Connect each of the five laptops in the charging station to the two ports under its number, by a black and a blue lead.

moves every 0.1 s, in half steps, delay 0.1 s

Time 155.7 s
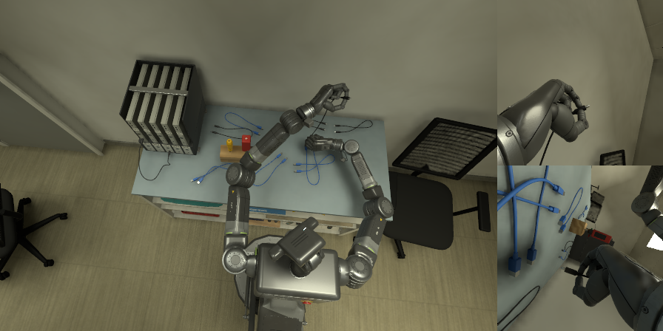C569 R578811407454537581413500450000t517536607i519553609m506544574r490541566l479539559e644794309 L590706394599516503492565424000t520465605i519445608m507455563r490457555l478459551e492763337

Rt501508495i502492495m500500497r500500497l500500498
Rt501511493i502489492l501500497
Rt501511494m500500497r500500497
Ri499490494m500500497r500500497l501501497
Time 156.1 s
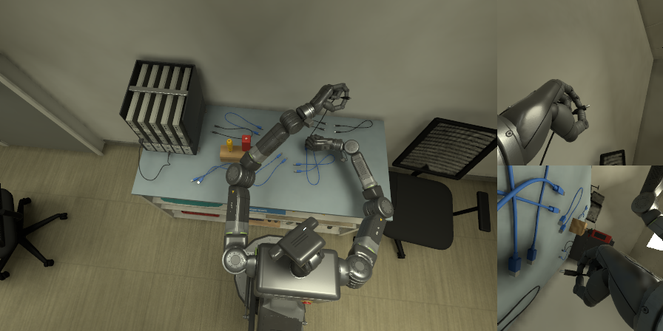C569 R578811407454537581413500450000t517537605i521551607m506544571r490540563l479539557e644794309 L590706394599516503492565424000t520465605i519445608m507455563r490457555l478459551e492763337

Rm500500497
Rt502511495m500500497r500500497l500500498
Ri502489493m500500497r500501497l500500498
Rt502511494m500500497l500500498
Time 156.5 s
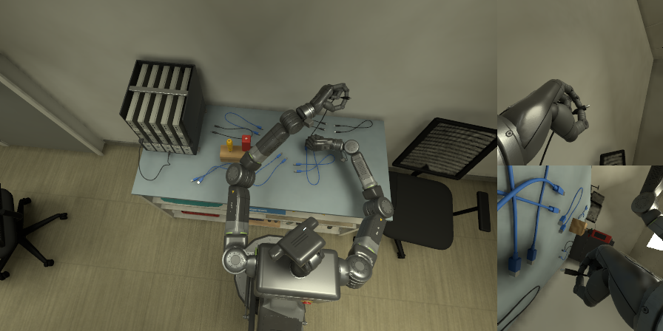C569 R578811407454537581413500450000t517537606i519551607m506544567r490541559l479540554e644794309 L590706394599516503492565424000t520465605i519445608m507455563r490457555l478459551e492763337

Rm500500497r500501497l500501498
Rm500500497l500501498
R497496496498502499500 L494502494
R496490491488508498500m500501498r500501499l500501499 L479516489497498501500t499495498i500505497
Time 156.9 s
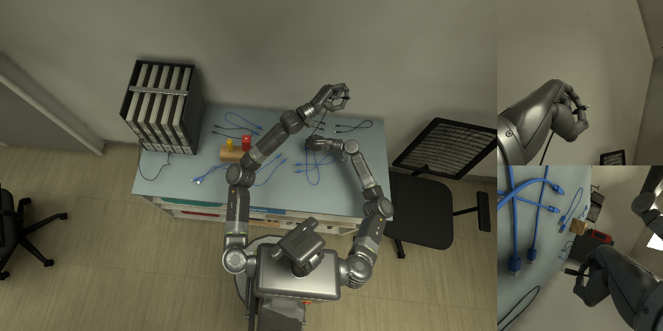C569 R578811407454538581413500451000t517537606i519551607m506544563r490541557l478541552e644794309 L590706393599516503492565424000t520465605i519445608m507455563r490457555l478459551e492763337

R494484486477514497500 L459536483495496502500
R492476482467518494500 L432560475492494502500
R489474478461522493500 L415578468489492503500t500494498i501506497
R489472478456524493500e510436510 L407590466486492504500t501493497i502508496
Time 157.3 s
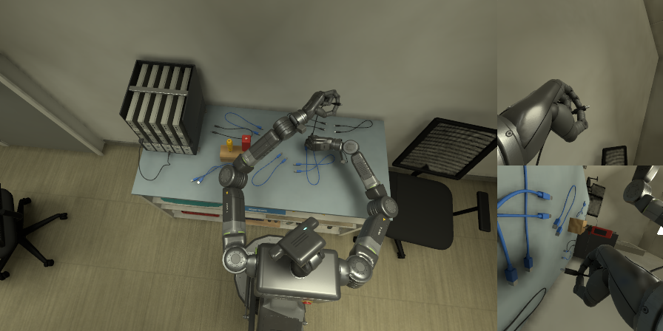C569 R577809404464554576408495461000t517537606i519551607m506545562r490542556l478541551e647788309 L580716390598518506494561421000t518465606i519445608m507455563r490457555l478459551e479773336

R490472476455524492500e505432512 L410596465486492506500t501491496i502509495e405578474
R492472477456524493500e496434516 L418600467486492506500t501490495i502510494
R491474479456524493500 L426604469484492505500t501489495i501511493
R491476479456524493500 L435614472483492507500t501488494
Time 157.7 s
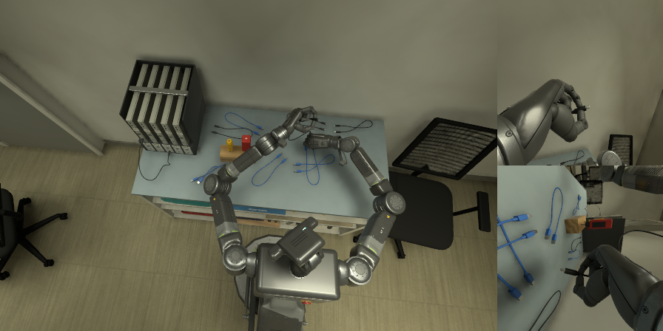C569 R576805399480578560402490480000t517537606i519551607m506545562r490542556l478541551e647775311 L562738384597522511498552414000t518465606i521445608m507455563r490457555l478459551e463789330

R491476479456524493500 L444620477483490507500t501487494i501513492
R492476480456524493500 L454624480483490507500
R492474482456524493500 L463622480478490507500
R492476482456524493500 L469612477470488505500e468556454
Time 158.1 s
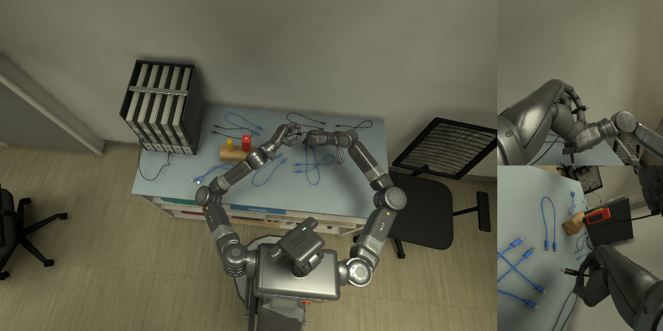C569 R575802396491591540400492496000t517537606i519551607m506545562r490542556l478541551e643766314 L554759381595527514502542409000t518465606i519445608m507455563r490457555l478459551e453804321

R493474478455526494500e463456519 L477590472458488502500
R501466473454532496500e476456507 L493540462445490498500t502489494i502511493
R513448464458540502500e498452495 L511486458436492493500t503488494i503512493
R535426448470552514500 L526446455430494487500
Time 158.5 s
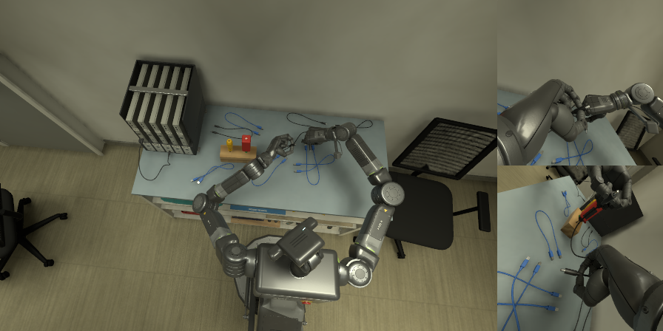C569 R575796390499599513402496519000t517537606i519551607m506545562r490542556l478541551e639758316 L552770375595530511509510401000t518465606i520445608m507455563r490457555l478459551e452807318

R557404435484560521500 L531428455428494486500i502512492
R571394427495566527500 L533424454430494487500
R572390425498568529500 L531426455433496489500
R567392425497568530500e586460390 L524440463444496490500e538456531
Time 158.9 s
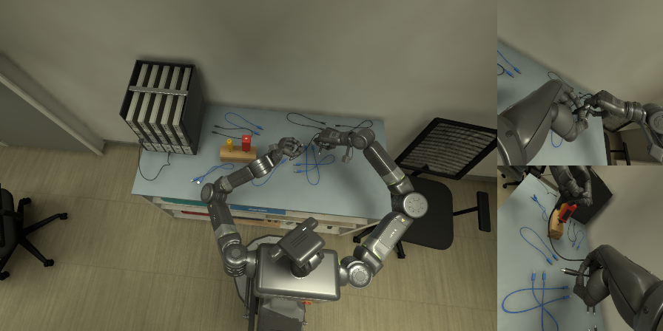C569 R587777377487599509420484557000t517537606i519551607m506545562r490542556l478541551e658750299 L558756366597524503511463408000t519465606i519446608m507455562r490457555l478459551e464795329

R565392426496566529500e571462388 L514456474459496492500e538456527
R564392427497566528500 L506476485477498497500e521476516
R559402432498562526500 Lt501491496i502508495e510492507
R548416444498550521500 Lt501495498i501506497
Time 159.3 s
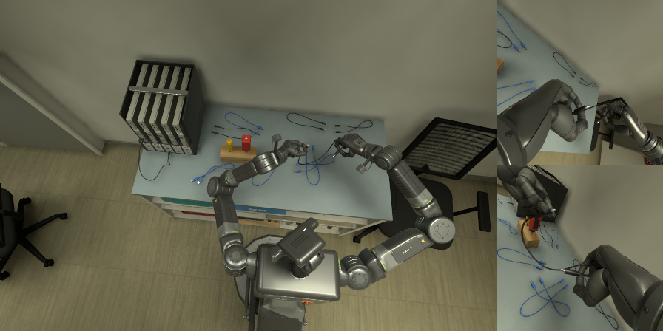C569 R600755363473595518459472587000t517537606i519551607m506545562r490542556l478541551e670744278 L560750363598521499511446417000t519465606i519445608m507455562r490457555l478459551e469789332

R532442461499536515500
R516470479498520508500
L497498501
hold
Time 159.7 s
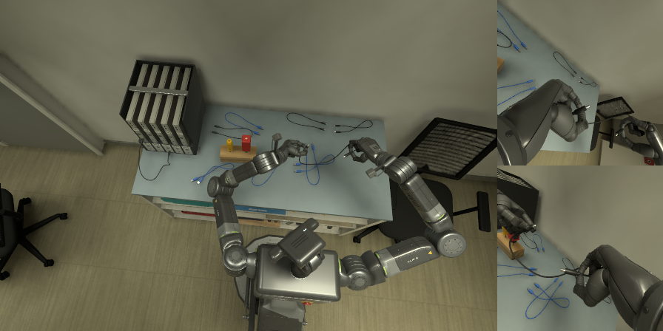C569 R604750359470593521472471591000t517537606i519551607m506545562r490542556l478541551e672743272 L560751363598521499511446417000t519465607i519445608m507455562r490457555l478459551e469789332

hold
hold
hold
hold
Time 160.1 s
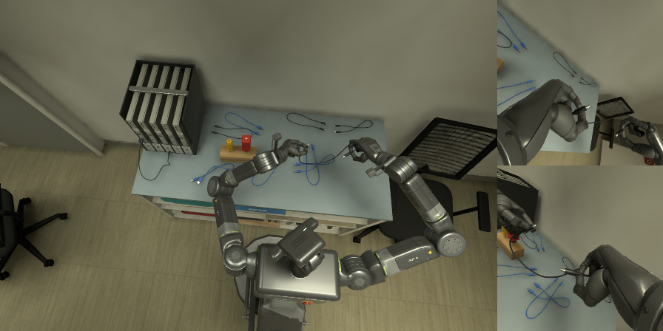C569 R604750359470593520472471591000t517537606i519551607m506545562r490542556l478541551e672743272 L560750363598521499511446416000t519465607i519445608m507455562r490457555l478459551e469789332

hold
B500501500
B499505500
B499510500
B498516500
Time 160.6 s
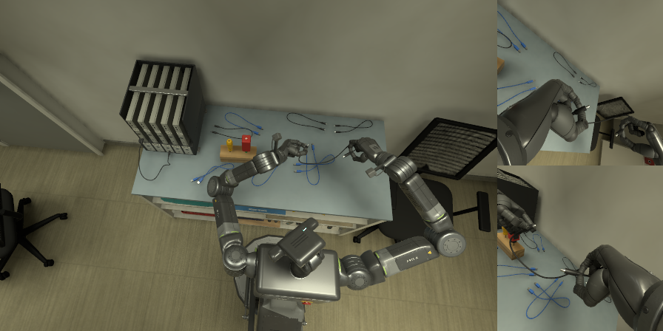C569 R602750359470593520472471591000t517537606i519551607m506545562r490542556l478541551e670743272 L559750363598521499511446416000t519465607i519445608m507455562r490457555l478459551e467789332

B498521500
B497526500
B496531500
B495536500
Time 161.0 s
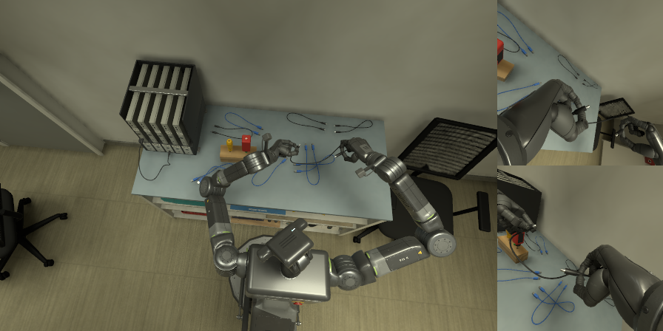C569 R590750359470593520472471591000t517537606i519551607m506545562r490542556l478541551e660742272 L546751362598521499511446416000t519465607i519445608m507455562r490457555l478459551e456789332

B495540499
B495545499
B494549500
B494553500
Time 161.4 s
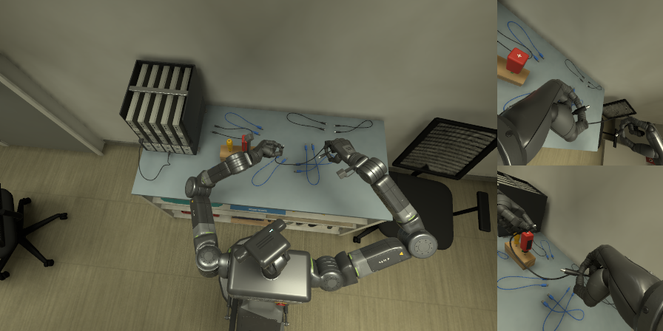C569 R571750358470593520472471591000t517537606i519551607m506545562r490542556l478541551e642742271 L527750362598521499511446416000t519465607i519445608m507455562r490457555l478459551e438789331

B493557500
B493560500
B492564500
B492567499
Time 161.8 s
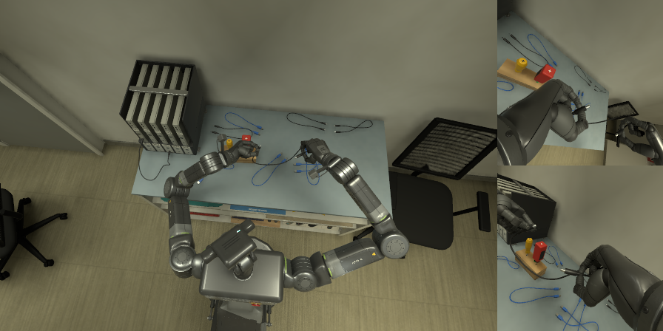C569 R548750358470593520472471591000t517537606i519551607m506545562r490542556l478541551e617743270 L505750361598521499511446416000t519465607i519445608m507455562r490457555l478459551e413789331

Lt499494497 B492569499
B491570500
B491572500
B491575500
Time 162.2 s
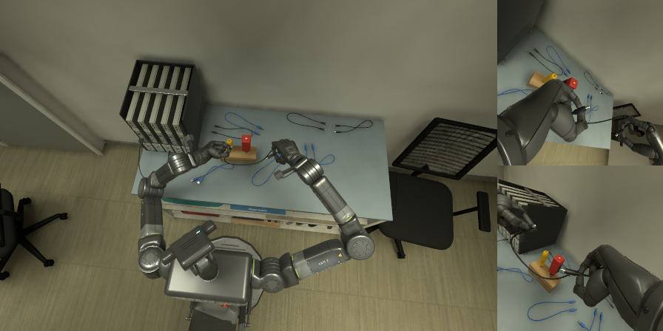C569 R515750356470593520472471592000t517537606i519551607m506545562r490542556l478541551e587743269 L472750360598521499511446416000t518465606i519445608m507455562r490457555l478459551e384789330

B491576499
B491577499
B491577499
B491577500
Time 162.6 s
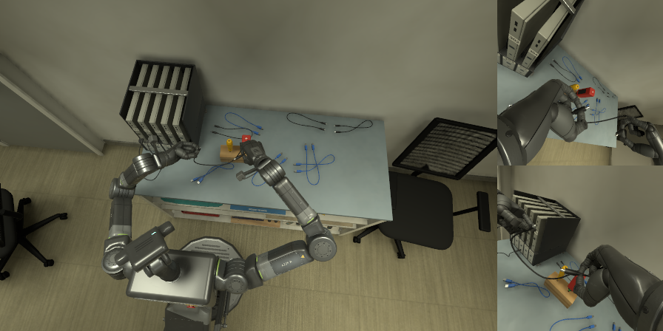C569 R486750356471593520472471592000t517537606i519551607m506545562r490542556l478541551e555743268 L443750360598521499511446416000t518465606i519445608m507455562r490457555l478459551e352789329

B491577500
B491576500
B491576499
B490576499
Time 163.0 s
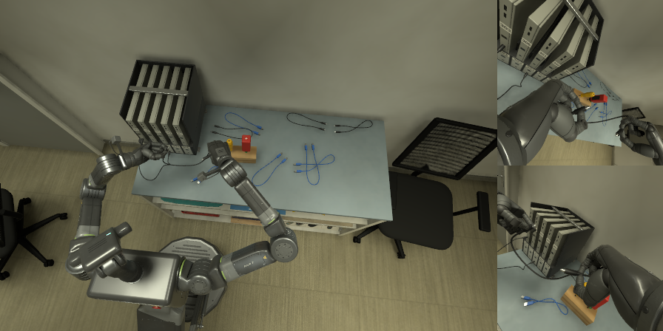C569 R451750355471593520472471592000t517537606i519551607m506545562r490542556l478541551e523743268 L408750359598521499511446416000t518465606i519445608m507455562r490457555l478459551e320789329

B491574500
B491571500
B492569500
B492567499
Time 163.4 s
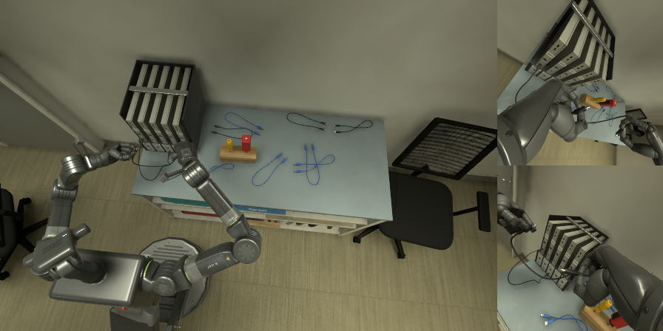C569 R421750354471593520472471592000t517537606i519551607m506545562r490542556l478541551e492743267 L377750358598521499511446416000t518465606i519445608m507455562r490457555l478459551e289789328

B492563500
B493560500
B493556500
B494553499
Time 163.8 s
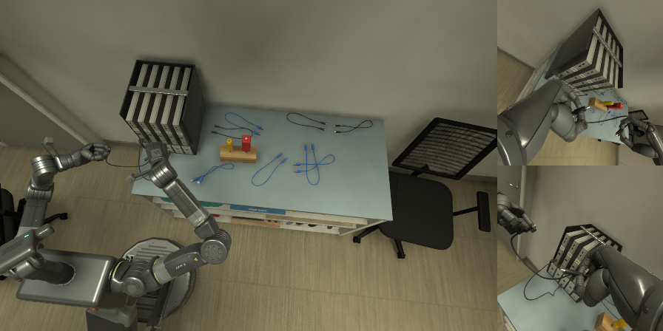C569 R399750354471593521472471592000t517537606i519551607m506545562r490542556l478541551e467743266 L355750358598521499510446416000t518465606i519445608m507455562r490457555l478459551e264789328

B494549499
B495545500
Lt501494498i501506496 B495540500
B496536500
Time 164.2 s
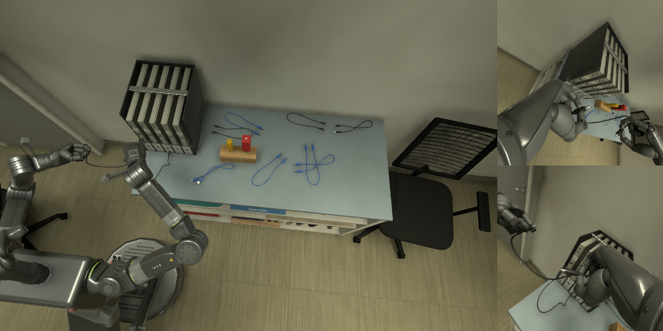C569 R378750353471593521472471592000t517537606i519551607m506545562r490542556l478541551e448743266 L334750357598521498510446416000t518465607i519445608m507455562r490457555l478459551e245789327

B496531500
B497526500
B497520500
B498515500
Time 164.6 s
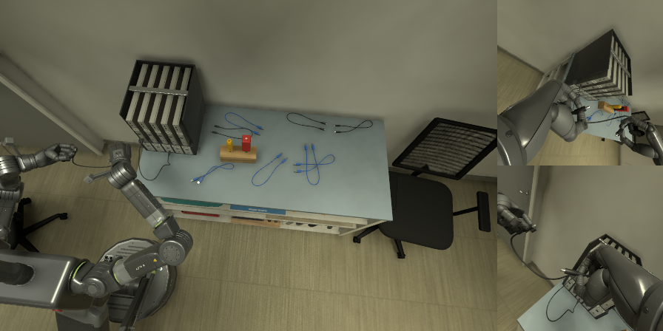C569 R368750353471593521472471592000t517537606i519551607m506545562r490542556l478541551e436743265 L325750357598521498510446416000t518465607i519445608m507455562r490457555l478459551e234789327

B499510500
B500506500
R501498498
hold
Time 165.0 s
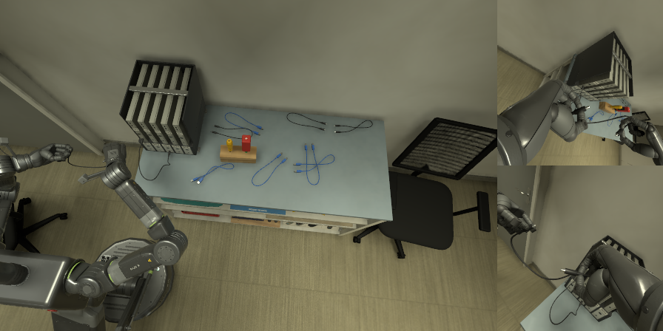C569 R365750353471593520472471592000t517537606i519551607m506545562r490542556l478541551e433743265 L322750357598521499510446416000t518465607i519445608m507455562r490457555l478459551e231789327

hold
hold
hold
hold
R506512501500514504500 L506522501494498494500
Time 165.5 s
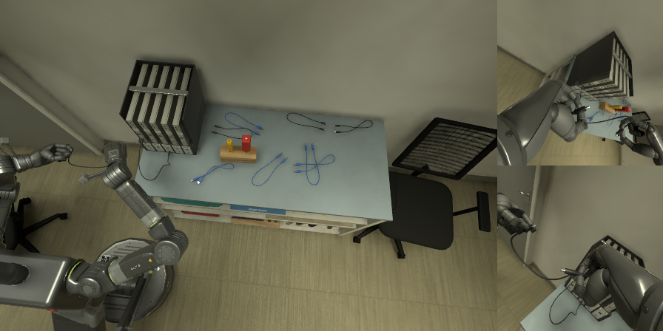C569 R366750353471593521472471592000t517537606i519551607m506545562r490542556l478541551e433743265 L322750357598521499510446416000t518465607i519445608m507455562r490457555l478459551e231789327

R519532508498530508500 L518552505486498488500
R532554512498548512500 L532594508475496480500
R539566516496560516500 L541618513467494473500
R544574519495568518500 L547636514462492469500
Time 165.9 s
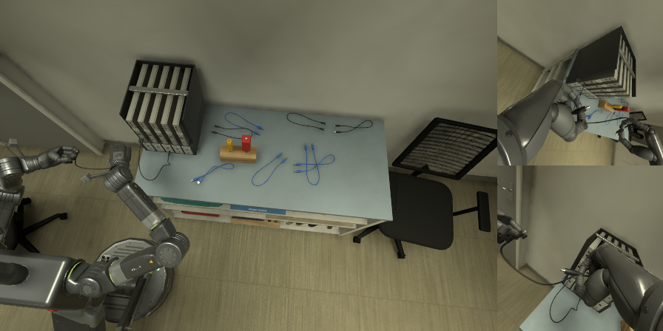C569 R371759356470592527500472596000t517537606i519551607m506545562r490542556l478541551e436746262 L328765359600510499506434425000t518465607i519445608m507455562r490457555l478459551e233803323

R544578519496570520500 L549640515462492469500
R544576519497570519500e500508509 L550640513462492469500e526606430
R544576519497570519500e494504520 L550640513462492469500e530594427
R544574519495572518500e489500533 L550640513462490469500e525578432
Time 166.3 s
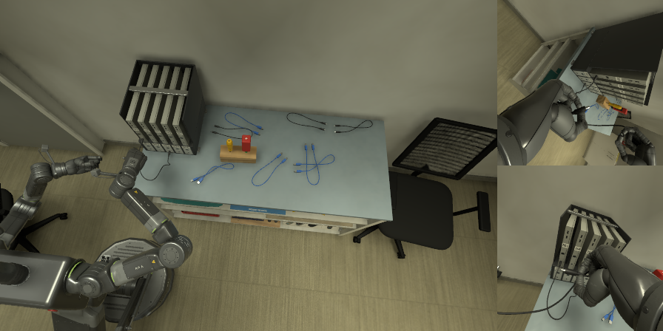C569 R379772359473589536541477588000t517537606i519551607m506545562r490542556l478541551e436748263 L337788362600492503495419442000t518465607i519445608m507455562r490457555l478459551e238824309

R543576521495572518500e486504543 L545632513463492471500t502493497i501507496e516556445
R543576521497572519500e482504551 L538608509469494477500t502491496i502508495e513538459
R543576521497570519500e478506554 L526576507477496483500t502490495i502509494e516526470
R543576521497572519500e473508558 L514540503488496489500t502489494i502510493e512514482
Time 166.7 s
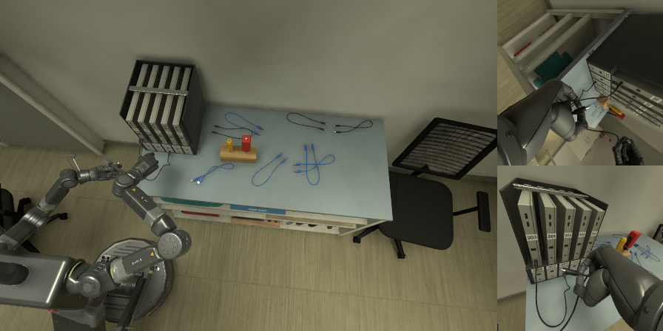C569 R388787364481587545578486560000t517537606i519551607m506545562r490542556l478541551e433749272 L345811364596476511482410460000t518465607i519445608m507455562r490457555l478459551e241833300

R543576521497572519500e471512562 Lt501493497i501507496e506506492
R543576521497572519500e468516560 L498498499500500500500t501494497i500506496
R543578521494570520500 Li499507496
R541582524495566518500 Li500506496
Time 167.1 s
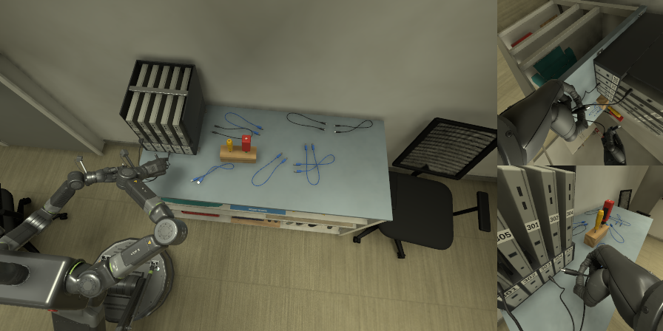C569 R398802368492587549598499518000t517537606i519551607m506545562r490542556l478541551e427752283 L346815365595473513480409464000t518465607i519445608m507455562r490457555l478459551e242834299

R536586526496558516500
R527586526499544511500e470538548
R516582525499528506500e472534540
R507582524e475536534
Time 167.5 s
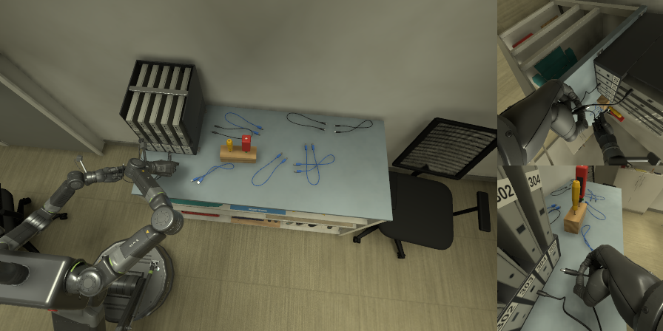C569 R405821374501588548598509482000t517537606i519551607m506545562r490542556l478541551e421759293 L346815365596474513480409464000t519465606i519445608m507455562r490457555l478459551e242834300

R503580524499504502500e478538529
R501576523e480540525
R500564525e479536523
R501544523e476524524
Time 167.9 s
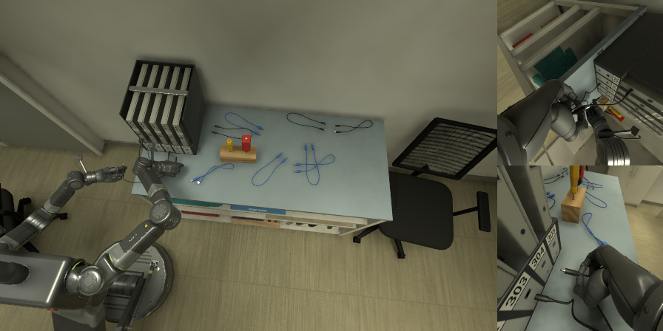C569 R406835379501588547597510480000t517537606i519551607m506545562r490542556l478541551e417766298 L346815365596474513480409464000t519465606i519445608m507455562r490457555l478459551e242834300

R499522522e483516516 L499498497
R501506514e487508511
hold
hold
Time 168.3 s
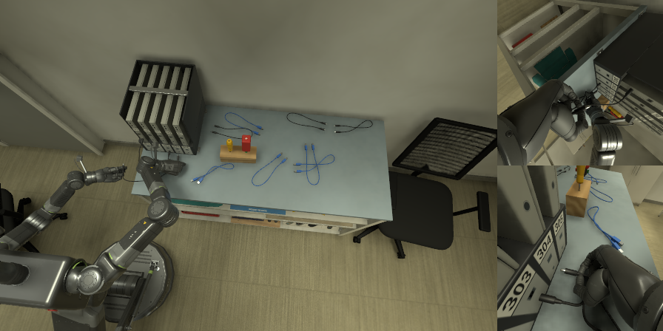C569 R406840382501588547598510480000t517537606i519551607m506545562r490542556l478541551e415768300 L346815365596474513480409464000t519465606i519445608m507455562r490457555l478459551e242833299

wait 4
L498496499
hold
R498496499
L498498499
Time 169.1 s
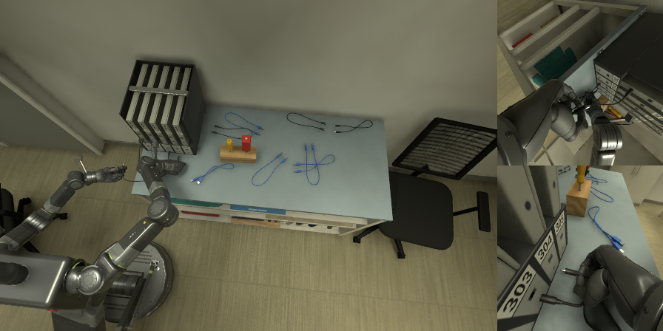C569 R406840383501588548598510480000t517537606i519551607m506545562r490542556l478541551e415768300 L347815365596474513480409464000t519465606i519445608m507455562r490457555l478459551e242833300

hold
R498496499
R499498502
R501498507
R501500512
R500498513
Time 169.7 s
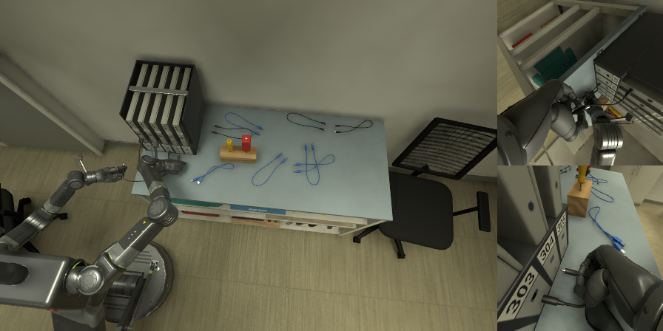C569 R407840384501588548598510480000t517537606i519551607m506545562r490542556l478541551e414769301 L347815365596474513480409463000t519465606i519445608m507455562r490457555l478459551e242833300

R499498511
R498496508
R499498506
R500496504
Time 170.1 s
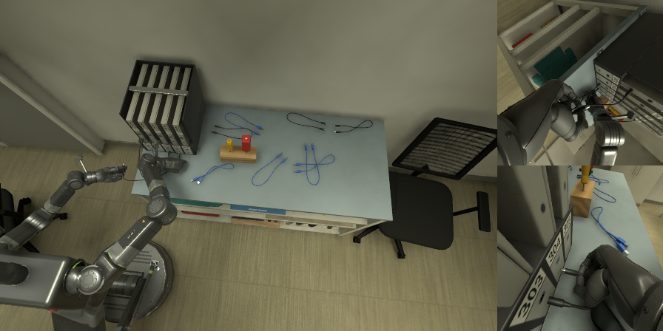C569 R407840386501588547598509480000t517537606i519551607m506545562r490542556l478541551e413769302 L347815365596474513480409463000t519465606i519445608m507455562r490457555l478459551e242833300

R498494504
R496488503
R494486503
R492484502
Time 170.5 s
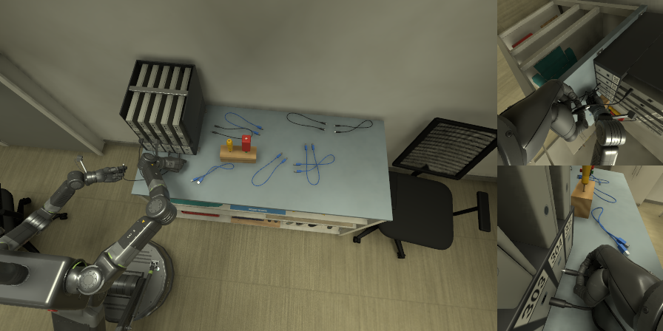C569 R407839386501588547598509480000t517537605i519551607m506545562r490542556l478541551e413769302 L347815365596474513480409463000t519465606i519445608m507455562r490457555l478459551e242833300

R493484505
R492484507
R494486506
hold
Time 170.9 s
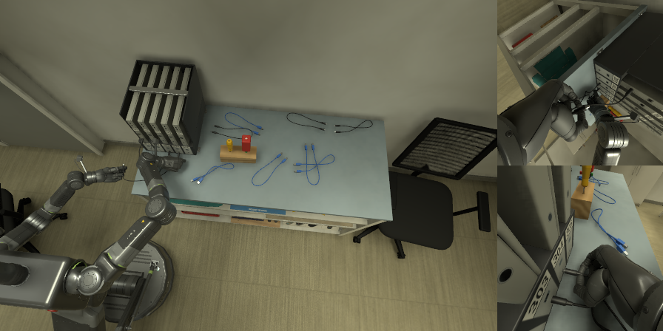C569 R406837387501588548597510480000t517537605i519551607m506545562r490542556l478541551e412768302 L347815365596474513480409463000t519465606i519445608m507455562r490457555l478459551e242833300

hold
hold
R496494507
R495492509
R493490510
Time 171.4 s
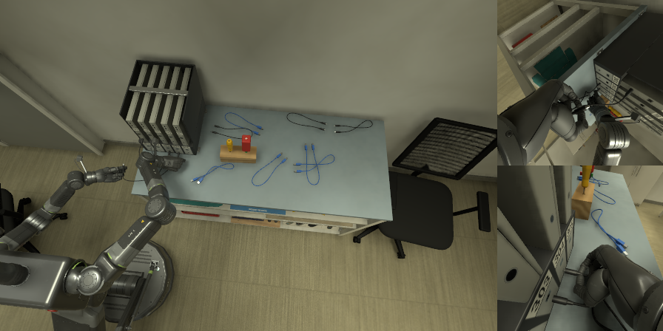C569 R406837387501588547597510480000t517537605i519551607m506545562r490542556l478541551e412768302 L347815365596474513480409463000t519465606i519445608m507455562r490457555l478459551e242833300

R495486509
R495488509
hold
hold
